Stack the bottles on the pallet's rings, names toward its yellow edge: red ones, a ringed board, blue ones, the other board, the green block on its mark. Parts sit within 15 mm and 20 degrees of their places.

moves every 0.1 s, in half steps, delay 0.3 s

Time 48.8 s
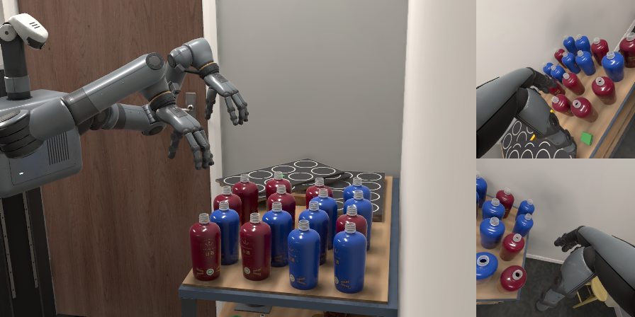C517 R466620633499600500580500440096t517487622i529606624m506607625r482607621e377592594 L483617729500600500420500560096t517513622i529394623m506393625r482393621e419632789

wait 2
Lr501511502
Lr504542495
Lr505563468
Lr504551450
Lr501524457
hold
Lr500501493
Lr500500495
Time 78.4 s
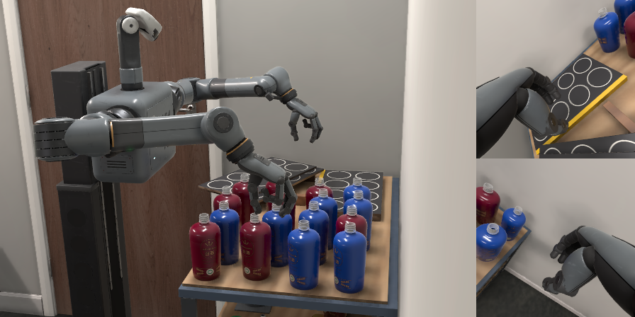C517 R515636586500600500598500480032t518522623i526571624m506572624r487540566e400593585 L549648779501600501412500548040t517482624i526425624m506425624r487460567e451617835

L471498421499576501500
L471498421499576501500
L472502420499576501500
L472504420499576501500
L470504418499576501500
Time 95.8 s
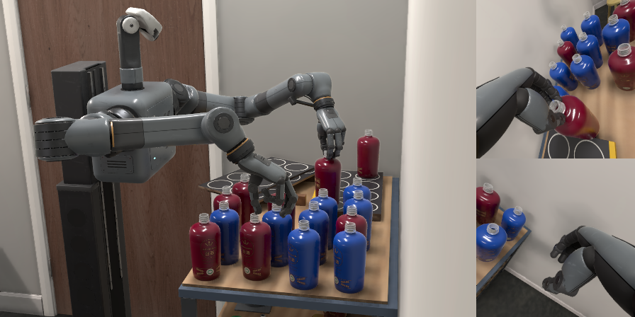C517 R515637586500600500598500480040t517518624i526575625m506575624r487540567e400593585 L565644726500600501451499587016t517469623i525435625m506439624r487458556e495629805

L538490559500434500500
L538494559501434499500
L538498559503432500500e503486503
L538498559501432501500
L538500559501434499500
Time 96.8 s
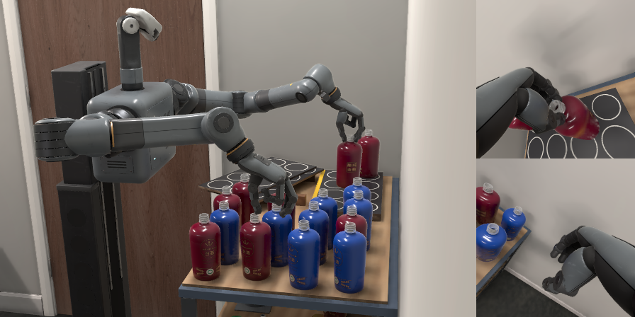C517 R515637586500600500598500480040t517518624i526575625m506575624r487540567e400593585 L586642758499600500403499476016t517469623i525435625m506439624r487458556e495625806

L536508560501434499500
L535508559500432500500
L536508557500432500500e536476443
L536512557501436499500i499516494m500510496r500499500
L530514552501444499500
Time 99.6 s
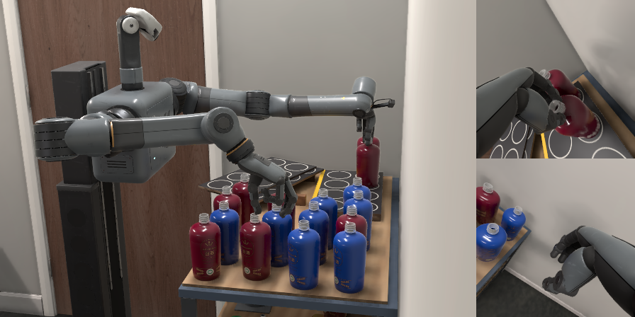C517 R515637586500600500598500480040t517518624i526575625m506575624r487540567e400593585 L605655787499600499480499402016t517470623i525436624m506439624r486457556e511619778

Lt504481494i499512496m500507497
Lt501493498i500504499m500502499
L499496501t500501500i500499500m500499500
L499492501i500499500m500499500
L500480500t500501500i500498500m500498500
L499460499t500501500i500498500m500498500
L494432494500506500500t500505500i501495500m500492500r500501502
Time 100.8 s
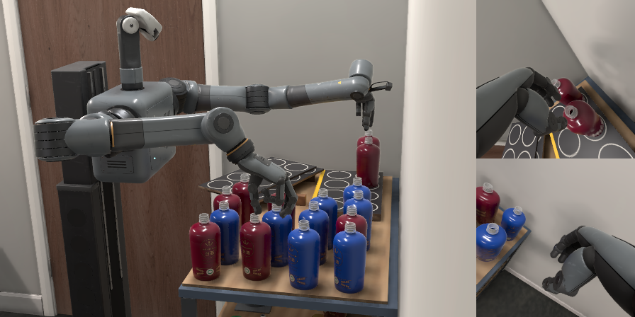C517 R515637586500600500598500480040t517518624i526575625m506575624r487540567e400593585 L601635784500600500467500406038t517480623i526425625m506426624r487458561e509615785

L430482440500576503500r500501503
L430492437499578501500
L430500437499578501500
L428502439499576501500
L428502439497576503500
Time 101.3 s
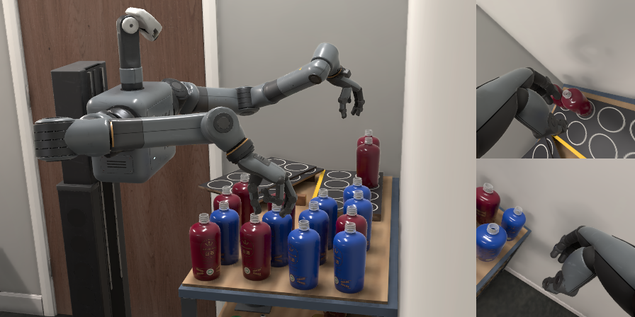C517 R515637586500600500598500480040t517518624i526575625m506575624r487540567e400593585 L583626769500600501415500447040t517482623i526425625m506425624r487460566e498622804

L430504437499578504500
L431504439499576501500
L428506439499576501500
L428506439499576501500
L430506437497578503500
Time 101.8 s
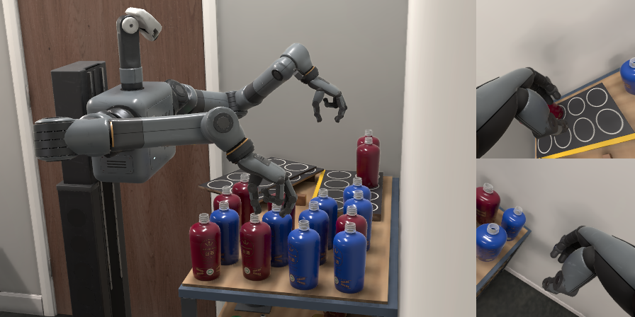C517 R515637586500600500598500480040t517518624i526575625m506575624r487540567e400593585 L563626753501600501402500517040t517482623i526425625m506425624r487460566e488628813

L430506437497578503500
L430508437497578503500
L430508437499576501500
L428508439499576501500
L428510439499578504500
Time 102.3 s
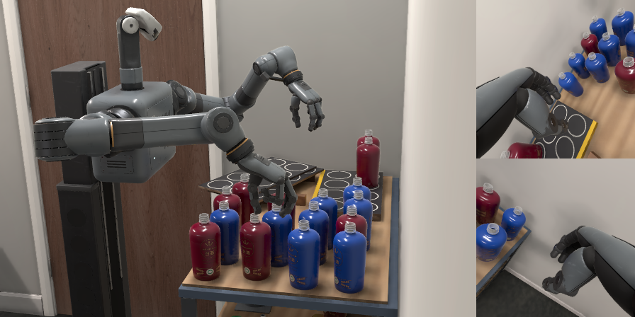C517 R515637586500600500598500480040t517518624i526575625m506575624r487540567e400593585 L543627736501600501438500579040t517482623i526425625m506425624r487460566e486633813

L430512437499578504500
L430516437499576501500
L430522437499576501500
L428526439497578503500
L428528439500576503500e533506443
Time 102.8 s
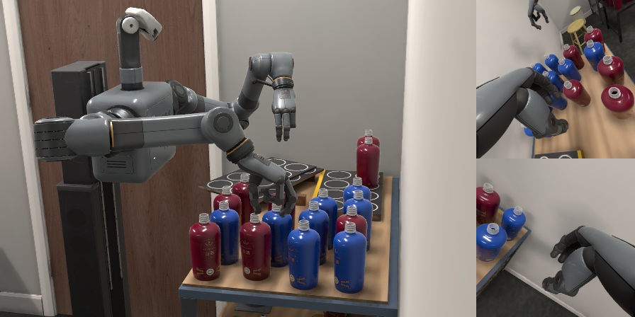C517 R515637586500600500598500480040t517518624i526575625m506575624r487540567e400593585 L524630720502600501507499600040t517482623i526425625m506425624r487460566e492637804

L428532439500576503500e535486453
L430536440499576501500e533484451
L431540442499574501500e535482444
L431542442499572501500e533484434
L438542449499566501500e529478439
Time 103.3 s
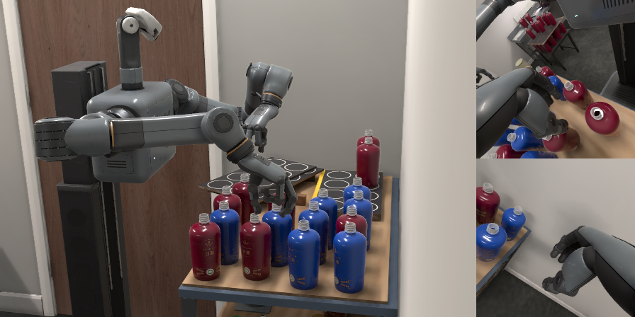C517 R515637586500600500598500480040t517518624i526575625m506575624r487540567e400593585 L504639703501600500573500569040t517482623i526425625m506425624r487460566e501636790

L447538457500556500500e522482443
L463528469500538500500e512494453
L477518481499524501500e508492472
L491508492497512500500e506490491
L499502499
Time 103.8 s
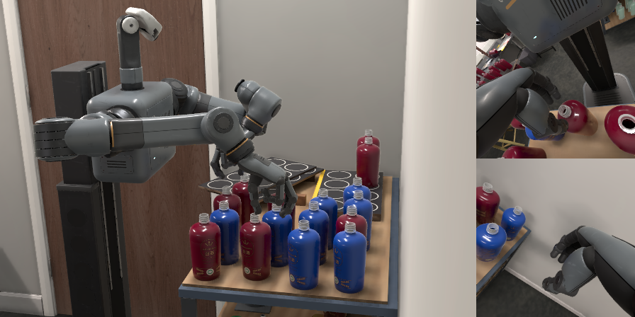C517 R515637586500600500598500480040t517518624i526575625m506575624r487540567e400593585 L488649690500600500598500519040t517482623i526425625m506425624r487460566e508632773

hold
hold
L499508501
L499520501t500497500i500502500m500503500
L500532500t500495500i500505500m500505500
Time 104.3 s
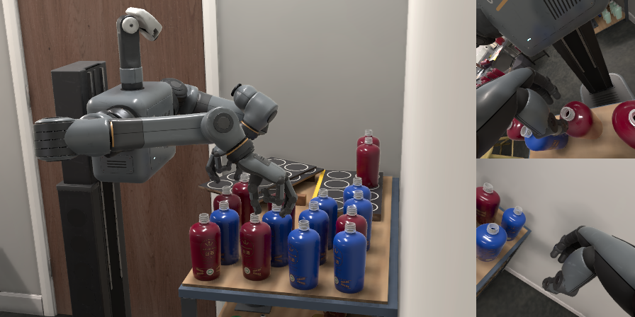C517 R515637586500600500598500480040t517518624i526575625m506575624r487540567e400593585 L487650689500600499599500513040t517482623i526425625m506425624r487460566e509631772

L500536500m500505500
L499534501t500499500i500501500m500501500
L499524501t501494499i500503499m500503499
L499512501t500499500i500502500m500501500
Lt500495499i500503500m500503499
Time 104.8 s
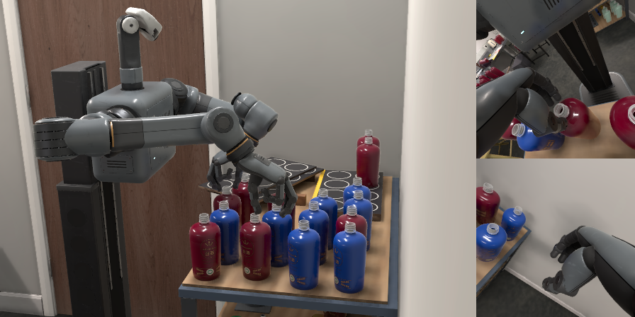C517 R515637586500600500598500480040t517518624i526575625m506575624r487540567e400593585 L487659689500600499599500514031t517477623i526430625m506430624r487460566e507634774

Lt501486497i499507499m500507498r500500497
L500500500t500498500i500502500m500503500r500500501
Lt500505501m500502501r500500501
Lt500498500i500502500m500500501r500500501
Lt501486496i499507498m500505498r500500498
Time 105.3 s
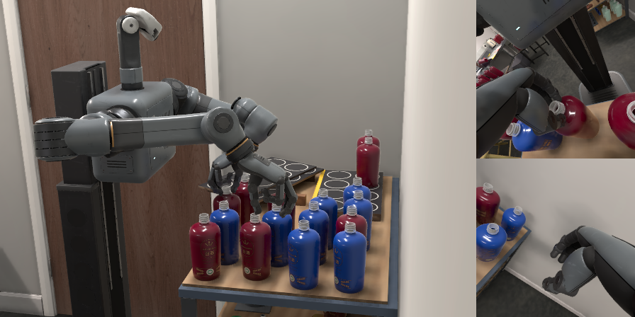C517 R515637586500600500598500480040t517518624i526575625m506575624r487540567e400593585 L487660689500600499599500514019t517470622i525433624m506435623r487460565e507635774

Lt502475492i499512497m500509496r500500497
Lt502480493i499510497r500500497
L500496500i499512497m500509497r500500497
L500484500t503481494r500500497
L500472500t503480493i499513496m500510496r500500497
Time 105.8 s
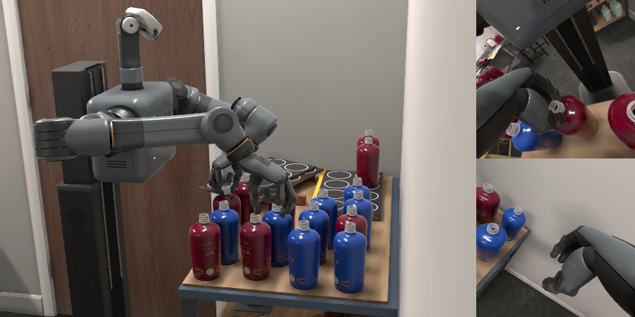C517 R515637586500600500598500480040t517518624i526575625m506575624r487540567e400593585 L487660689500600499599500514016t517468622i525435624m506436623r487460564e507635774

L500464500t503478492m500511495r500500497
L499464501t503476491i499515495m500512495
L500476500r500499498
hold
hold
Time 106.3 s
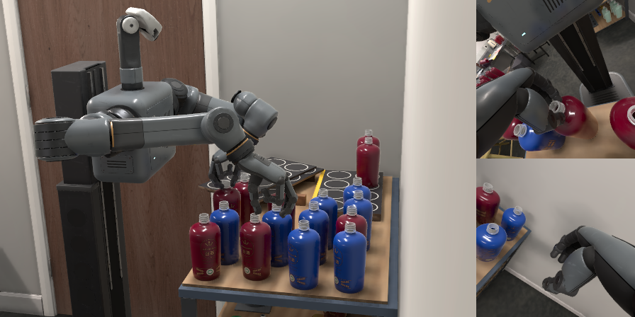C517 R515637586500600500598500480040t517518624i526575625m506575624r487540567e400593585 L487653689500600499599500514016t517469622i525435624m506437624r487460559e508632773

Lm500511496r500499498
L500496500
L501486499500492500500
L504472499500482500500
L513452498500466500500
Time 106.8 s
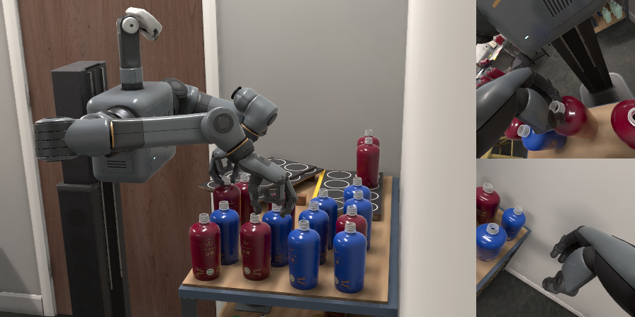C517 R515637586500600500598500480040t517518624i526575625m506575624r487540567e400593585 L487653689500600499599500514016t517469623i525435624m506437624r487458557e508632773

L520432497500450500500
L525420500500438500500
L528416502500432500500
L534420505500432500500
L538426509500432500500
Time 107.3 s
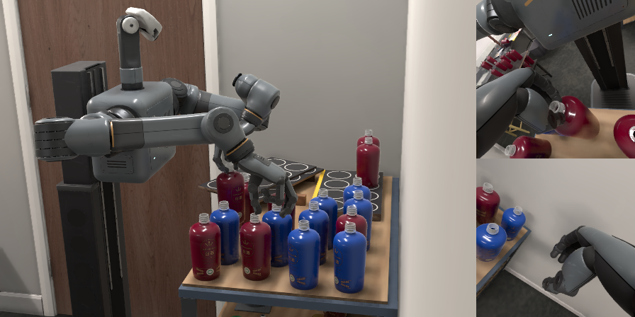C517 R515637586500600500598500480040t517518624i526575625m506575624r487540567e400593585 L491638688500600499587500550016t517469623i525435624m506437624r487458556e509626778

L541432515501432501500
L547440521500432500500e487452548
L554448527500430500500
L559458534500432500500
L564472543500432500500
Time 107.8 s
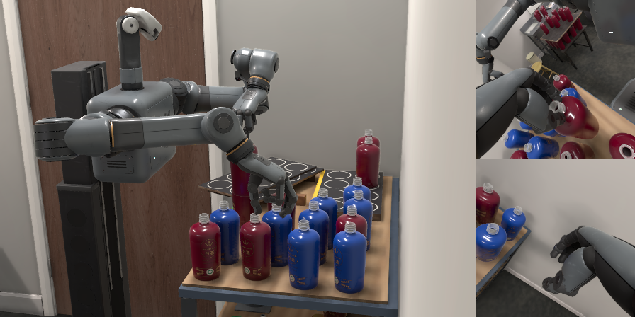C517 R515637586500600500598500480040t517518624i526575625m506575624r487540567e400593585 L502619692500600500538500592016t517469623i525435624m506437624r487458556e507614790

L573484551500432500500
L577492558501432499500
L579498560501430499500
L576506560500430500500
L574512561500432500500
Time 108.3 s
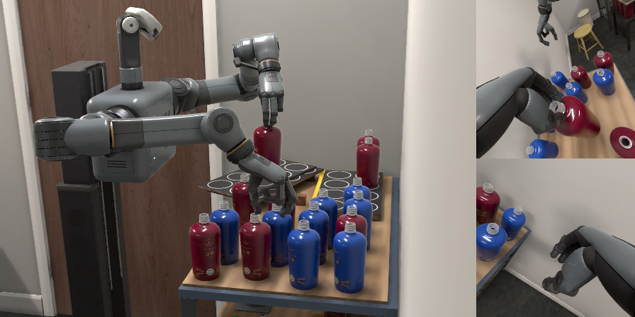C517 R515637586500600500598500480040t517518624i526575625m506575624r487540567e400593585 L521612704500600500473500596016t517469623i525435624m506437624r487458556e499607805

L574518561503432500500
L574522561503432500500
L573530563501430499500
L570536563501430499500
L570538560501432499500
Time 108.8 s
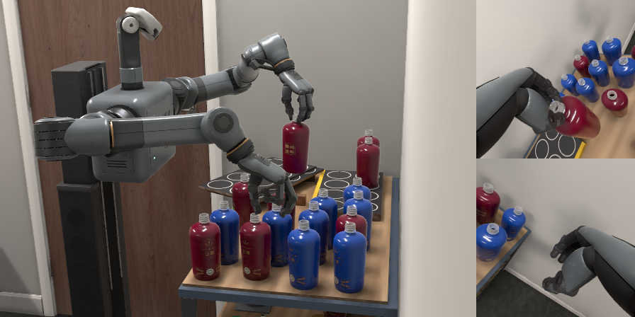C517 R515637586500600500598500480040t517518624i526575625m506575624r487540567e400593585 L543616720499600500420499559016t517469623i525435624m506437624r487458556e492604813

L570540560503432500500
L572542558501432501500
L573542557500430500500e525514477
L573542554501430499500e526512470
L572542553503430500500
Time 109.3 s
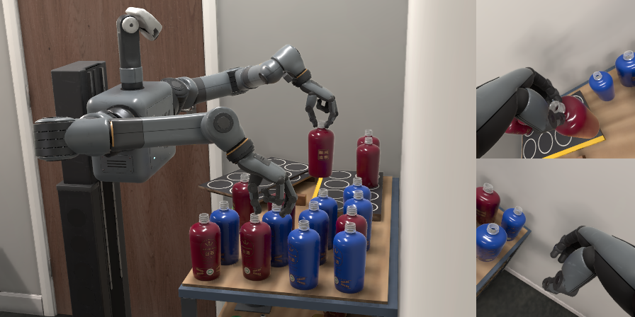C517 R515637586500600500598500480040t517518624i526575625m506575624r487540567e400593585 L563626737499600499400499497016t517469623i525435624m506437624r487458556e493606812

L573542551503432500500
L574544550503432500500
L574544550503432500500
L573546548501434499500
L563544541501442499500
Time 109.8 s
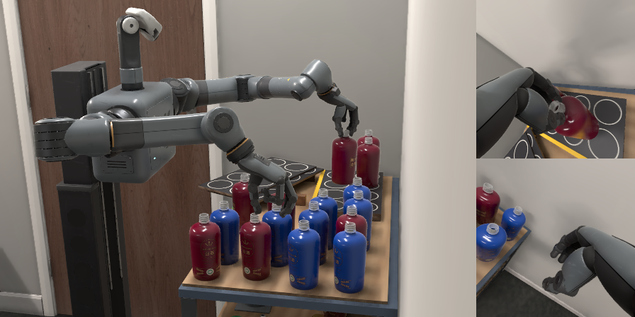C517 R515637586500600500598500480040t517518624i526575625m506575624r487540567e400593585 L584638752499600499424498435016t517469623i525435624m506437624r487458556e502611801

L549540530503454500500
L526534517503472500500e515504456
L510530504501488499500e504506482
L500524500e501508496
L497516500
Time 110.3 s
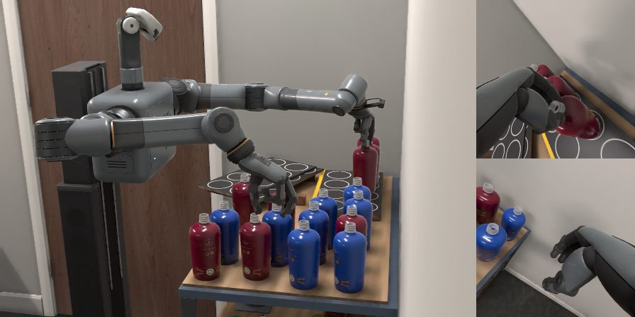C517 R515637586500600500598500480040t517518624i526575625m506575624r487540567e400593585 L599650762499600499463499407016t517469623i525435624m506437624r487458556e510614783

L499506499
hold
L500504500
hold
L500506503t503482494i499511497m500508496r500499500
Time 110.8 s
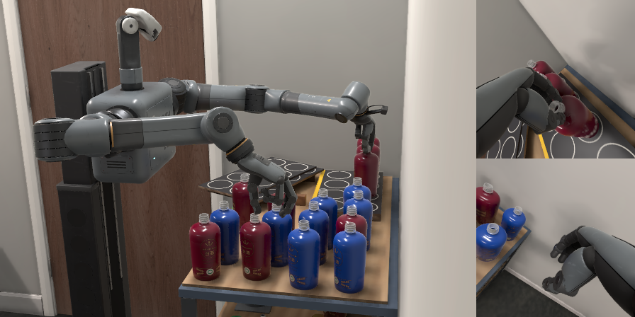C517 R515636586500600500598500480040t517518624i526575625m506575624r487540567e400593585 L599654762500600499464499407016t517469623i525435624m506437624r487458556e510615783

Lt501494498i500504499m500503499
L500504500t500501500i500499500m500499500r500501500
L500502500i500499500m500498500r500501500
L500498500t500501500i500498500m500498500
L500486500t500501500i500497500m500497500
L499470499500502500500t500506500i501494500m500494500r500500502
L491454492500506500500t500511500i501492500m500491500r500501505
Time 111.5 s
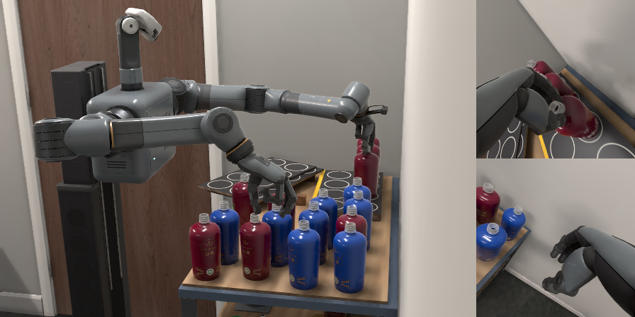C517 R515637586500600500598500480040t517518624i526575625m506575624r487540567e400593585 L599654762500600499464499407020t517471623i525434624m506436624r487458556e510615783

L478448479500516500500t500509500r500501505
L458456457500532500500t500505500r500501506
L438472437500546500500r500500505e480492553
L425486425500556500500m500499501r500500504e477498553
L418494418500562503500
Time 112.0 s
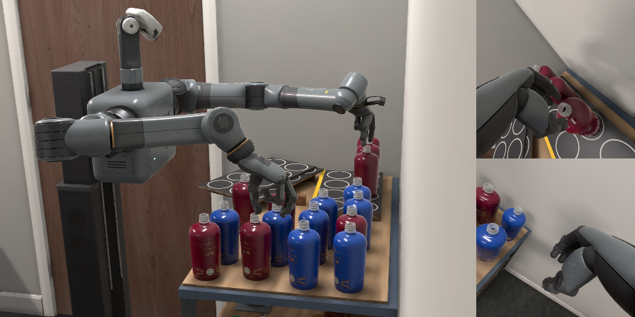C517 R515637586500600500598500480040t517518624i526575625m506575624r487540567e400593585 L596644759500600499455499411039t517481623i526425624m506426624r487459561e509612788

L417500414500564503500
L419506414499562501500r500500501
L418508415499562501500
L418510415499564501500e488502519
L418512415499564501500
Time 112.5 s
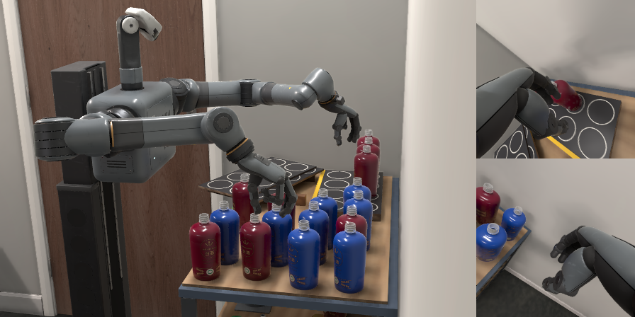C517 R515637586500600500598500480040t517518624i526575625m506575624r487540567e400593585 L575641737500600500415501448040t517482623i526425624m506425625r487460566e503613799

L418514415500562503500
L417516414499564501500
L418518415499564501500
L420520416499562501500
L421522418499560501500e510512481
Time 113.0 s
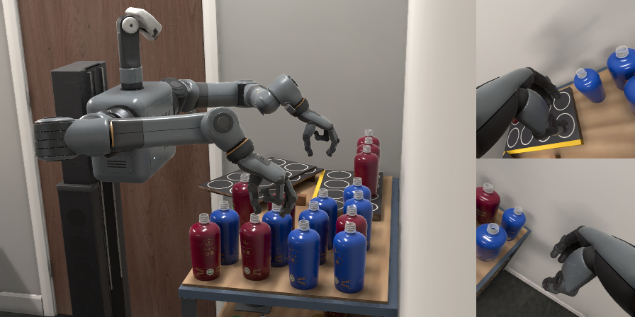C517 R515636586500600500598500480040t517518624i526575625m506575624r487540567e400593585 L552643714500600501400500505040t517482623i526425624m506425625r487460567e501616802

L431520427499554501500
L444516440499544501500
L458514457499532501500
L474508475499520501500
L489504489
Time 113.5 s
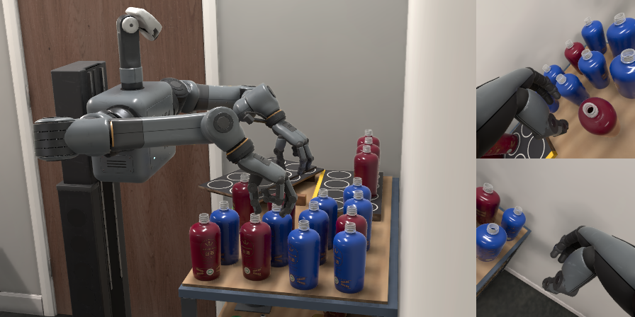C517 R515637586500600500598500480040t517518624i526575625m506575624r487540567e400593585 L531649693500600501418500557040t517482623i526425624m506425625r487460567e503620797

hold
hold
hold
L501508501
L499520501t500498501i500502501m500503500
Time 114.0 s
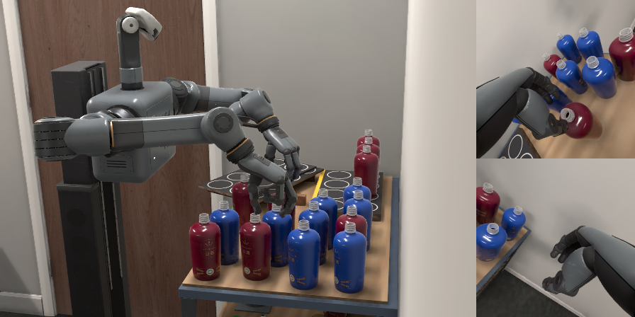C517 R515637586500600500598500480040t517518624i526575625m506575624r487540567e400593585 L526650688500600500425500567040t517482623i526425624m506425625r487460567e504621795

L499532501t500496501i500504501m500505500
L499538501t500496500i500505500m500505500
L500534500t500495500i500505500m500504500
L499524499499502499500t500496499i500504499m500502499
L497514500t501488498i499507498m500505498r500500498
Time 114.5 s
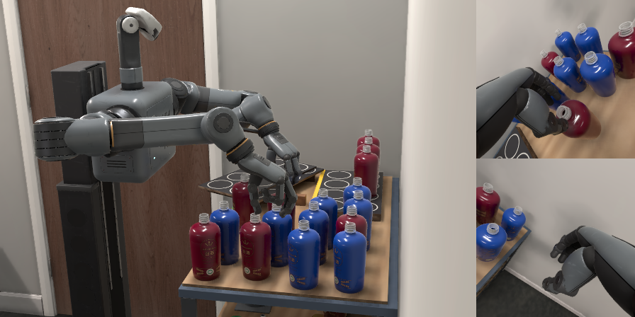C517 R515637586500600500598500480040t517518624i526575625m506575624r487540567e400593585 L526657689500600500425500566034t517479624i526428625m506429625r487460567e503624796

L499504501500500500500t500499500i500501500m500501500r500501500
Lt500495499i500504499m500503499r500500499
Lt500504501i500497501m500500501r500500501
Lm500504501
hold
Li500499500m500505500
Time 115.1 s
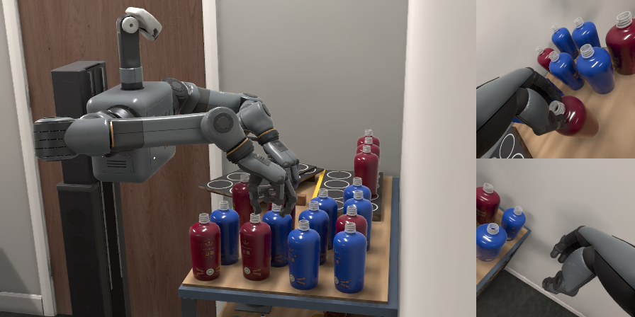C517 R515637586500600500598500480040t517518624i526575625m506575624r487540567e400593585 L526660689500600500426500567022t517472623i525434624m506434624r487460566e502626796

Lm500506500
Lt500498500i500501500m500501500
L500500500t500488498i500506499m500504498r500500499
Lt501479494i499511497m500507495r500500497
L500498500t501484496i499508498m500506497
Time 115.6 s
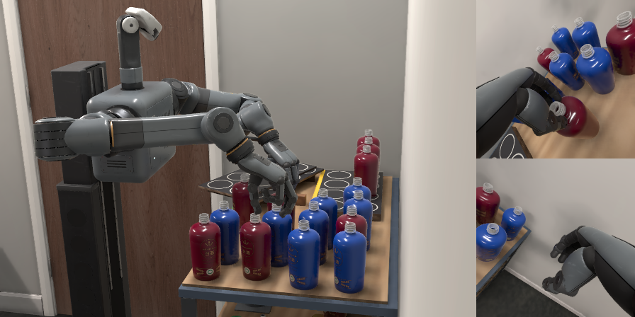C517 R515637586500600500598500480040t517518624i526575625m506575624r487540567e400593585 L526660689500600500426500567023t517475624i525431625m506439625r487460566e502626796

L500484500m500508496r500500497
L500470500t502485495i500507498m500509496r500500497
L500462500t502482494i499508498m500510496r500500497
L500462500t502480493i499509497m500512495r500500497
L500474500t502477492i499511496m500513494r500500497
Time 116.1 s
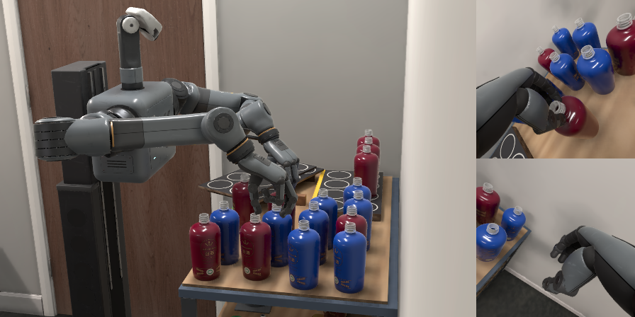C517 R515637586500600500598500480040t517518624i526575625m506575624r487540567e400593585 L526658689500600500426500567017t517471623i525435624m506439624r487460562e502624796

Lt502478492
Lt502476491i499513496m500514493r500499498
Li499512497m500514494
L500496503500498500500
L507494510500492500500i499512496r500499499
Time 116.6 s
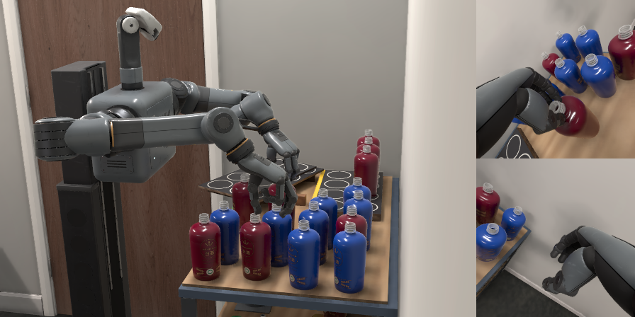C517 R515637586500600500598500480040t517518624i526575625m506575624r487540567e400593585 L526653689500600500426500567016t517470623i525436624m506439624r487459558e503622796

L516492521500484500500
L535488539500468500500e495484517
L552484556500454500500
L569482570501442501500
L579482577503434500500
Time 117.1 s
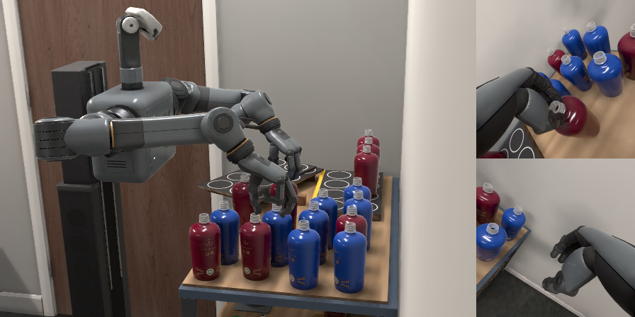C517 R515637586500600500598500480040t517518624i526575625m506575624r487540567e400593585 L530651693500600499417500556016t517470623i525436624m506439625r487458557e502621798

L586482578501432499500
L589484575501430499500
L590490568500432500500
L591494561500434500500e518490473
L598496559503432500500e522490463
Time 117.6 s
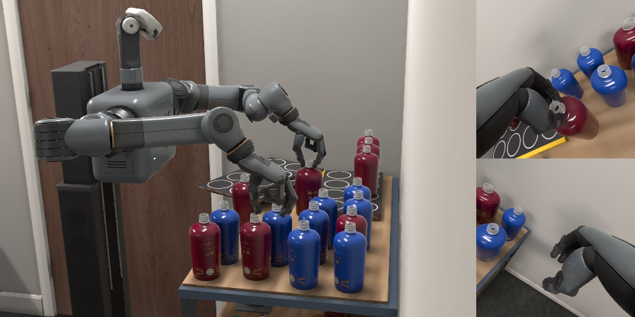C517 R515636586500600500598500480040t517518624i526575625m506575624r487540567e400593585 L552647714499600500400499498016t517470623i525436624m506439625r487458557e502618800

L604498556501432499500e528494449
L603502555501432499500e529494439
L597502552501436499500e529494430
L581506543503446497500e523494433
L560512533503460497500e518494445
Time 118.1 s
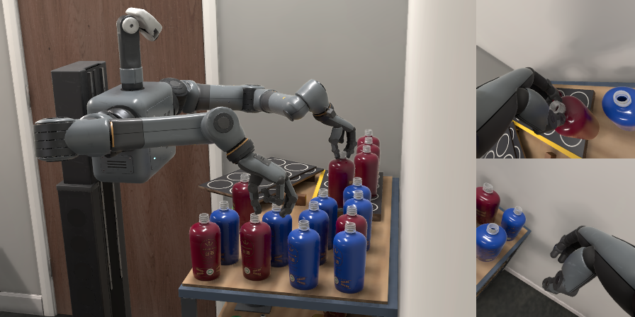C517 R515637586500600500598500480040t517518624i526575625m506575624r487540567e400593585 L580647730498600499422498438016t517470623i525436624m506439625r487458557e508616788

L534518519500476497500e509500467
L513522507
L501520501501498499500
L500514500
hold
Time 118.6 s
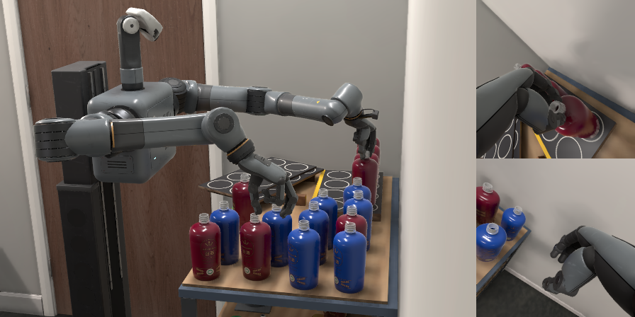C517 R515637586500600500598500480040t517518624i526575625m506575624r487540567e400593585 L594652737499600498446498416016t517470623i525436624m506439625r487458557e511616776

L499504499
hold
hold
Lt503481494i499509497m500511495
Lt501493498i500503499m500504498
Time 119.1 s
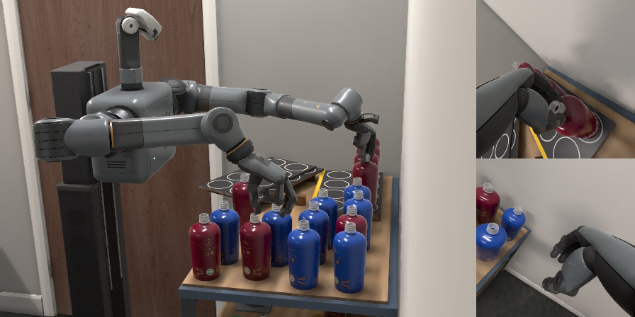C517 R515637586500600500598500480040t517518624i526575625m506575624r487540567e400593585 L594654737500600499446499416016t517470623i525436624m506439624r487458557e511617776

L500502500t500501500i500499500m500499500
L500498500i500499500m500498500
L500484500t500501500i500498500m500498500
L499466499500502500500t500501500i500498500m500498500
L497450486500508500500t500505500i501494500m500493500r500501501
L491446466500518500500t500509500i501490501m500488500r500501505
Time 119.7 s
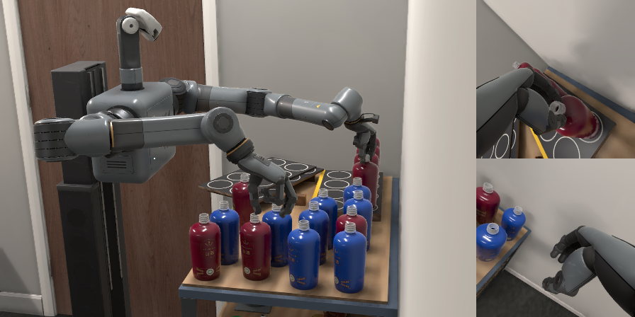C517 R515637586500600500598500480040t517518624i526575625m506575624r487540567e400593585 L594653737499600499446499416021t517473623i525435624m506437625r487458557e512616776

L482456435500534500500i501493500m500490500r500501505
L476474407500550500500t500504500r500501506e504488490
L471488389500560500500i500499500r500501505e503490489
L470496384500562500500
L470504382499562501500r500500502
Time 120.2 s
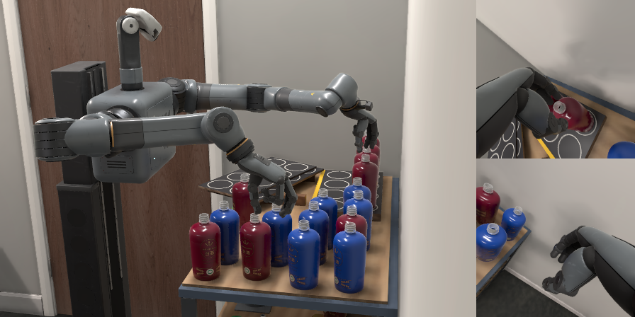C517 R515636586500600500598500480040t517518624i526575625m506575624r487540567e400593585 L590641723500600500426499433039t517481623i526426624m506425625r487459562e512612774

L470506382497562500500r500500501
L469510383499562499500e502502472
L470512384499562499500e504498465
L470516384499562501500
L470518384499562501500
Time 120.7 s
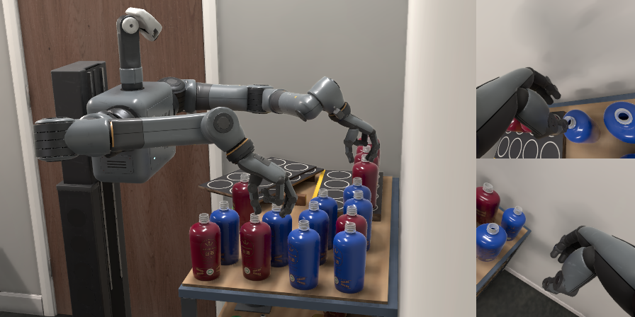C517 R515637586500600500598500480040t517518624i526575625m506575624r487540567e400593585 L581642691500600500401500486040t517481623i526425625m506425625r487460566e513612767

L471520383497562500500
L473522387499562499500
L476522399499554499500
L479518415497546500500e492498445
L486514439497534500500e492496459
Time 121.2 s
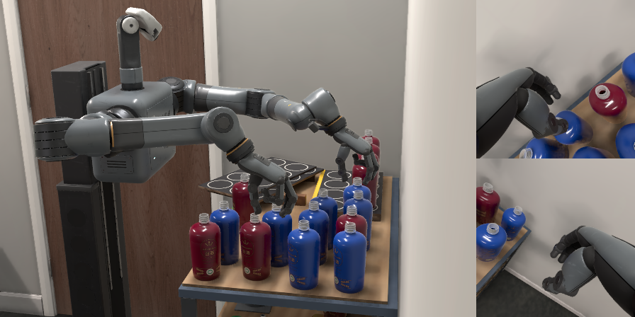C517 R515637586500600500598500480040t517518624i526575625m506575624r487540567e400593585 L573647659499600500411499545040t517481623i526425625m506425625r487460566e513613752

L492510465497518500500e495498473
L497504486497508500500
hold
L501500501500500500500
hold
